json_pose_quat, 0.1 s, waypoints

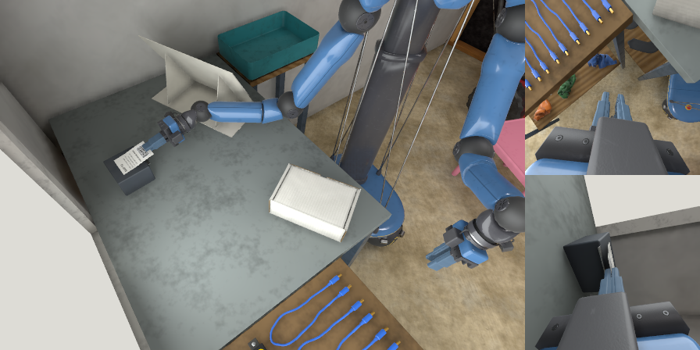R 352 -847 942, 72 -68 -14, 10 -10 99, 0. L 645 23 951, 16 -37 -91, -97 9 -21, 14. Base. Camera 976 -380 1720, -58 -7 -81, -12 99 0
{"right": {"position": [0.352, -0.847, 0.942], "rotation": [0.601, 0.694, 0.300, 0.260], "gripper": 0.000}, "left": {"position": [0.645, 0.023, 0.951], "rotation": [0.064, 0.643, -0.737, 0.198], "gripper": 0.014}, "base": [0.000, 0.000, 0.000]}

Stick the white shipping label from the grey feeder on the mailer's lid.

{"right": {"position": [0.351, -0.838, 0.970], "rotation": [0.601, 0.694, 0.299, 0.260]}, "left": {"position": [0.644, 0.024, 0.952], "rotation": [0.067, 0.644, -0.737, 0.196]}, "base": [-0.001, 0.000, 0.000]}
